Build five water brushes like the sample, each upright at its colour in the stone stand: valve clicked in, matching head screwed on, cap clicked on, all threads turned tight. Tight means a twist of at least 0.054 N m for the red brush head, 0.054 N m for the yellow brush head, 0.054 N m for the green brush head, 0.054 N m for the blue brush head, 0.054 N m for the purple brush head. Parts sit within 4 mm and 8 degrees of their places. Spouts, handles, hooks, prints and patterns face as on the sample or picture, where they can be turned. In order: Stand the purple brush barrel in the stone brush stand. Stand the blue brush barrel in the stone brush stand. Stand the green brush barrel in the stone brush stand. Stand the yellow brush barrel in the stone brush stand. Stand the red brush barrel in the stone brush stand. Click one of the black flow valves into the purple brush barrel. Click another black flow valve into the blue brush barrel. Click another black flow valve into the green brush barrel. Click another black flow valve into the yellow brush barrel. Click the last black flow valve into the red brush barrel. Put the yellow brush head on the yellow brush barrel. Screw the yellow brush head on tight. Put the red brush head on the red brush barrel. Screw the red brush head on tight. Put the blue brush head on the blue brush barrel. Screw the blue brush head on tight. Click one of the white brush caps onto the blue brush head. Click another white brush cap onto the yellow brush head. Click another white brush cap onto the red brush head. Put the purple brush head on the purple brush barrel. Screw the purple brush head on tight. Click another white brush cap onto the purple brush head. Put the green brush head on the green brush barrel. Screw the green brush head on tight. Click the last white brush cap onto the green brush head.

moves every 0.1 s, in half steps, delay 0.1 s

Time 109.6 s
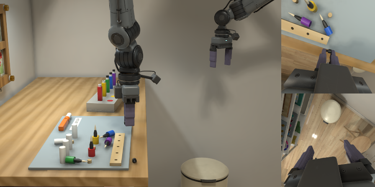C514 R593577683500600500577500564094e662475646 L492598540500600500480500598015e485457512

L455506588500472500500
L458512584500470500500
L468522566500474500500
L481528541500480500500
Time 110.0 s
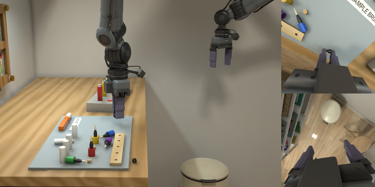C514 R593577683500600500577500564094e662475646 L484599557500600500461500592015e486465516

L492528520500488500500
L498524505
L500516500
L499510498500500500512
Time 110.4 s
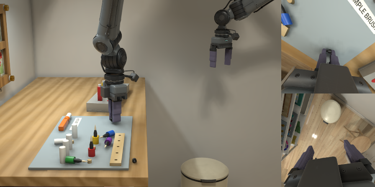C514 R593577683500600500577500564094e662475646 L480605565500600500450500586015e489473520

hold
hold
L500500500
hold
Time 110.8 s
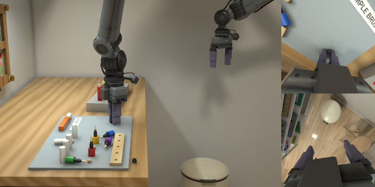C514 R593577683500600500577500564094e662475646 L480606565500600500450500586016e489474521

hold
hold
hold
L500476500
L500458500500508500500
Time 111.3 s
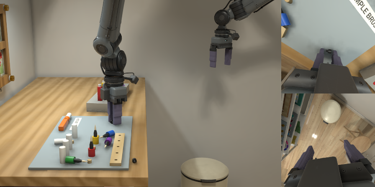C514 R593577683500600500577500564094e662475646 L480606565500600500450500586027e489474521

L497468499500546500500e468468494
L500490500500586500500
L499500503502604499500
L502500499500606500500
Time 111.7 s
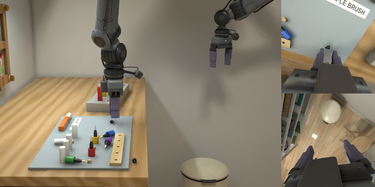C514 R593577683500600500577500564094e662475646 L480600565500600500482500598027e483468519

L499500498500606500500
L500500500498600496497
L500498500492568488500
L501496497485532480500
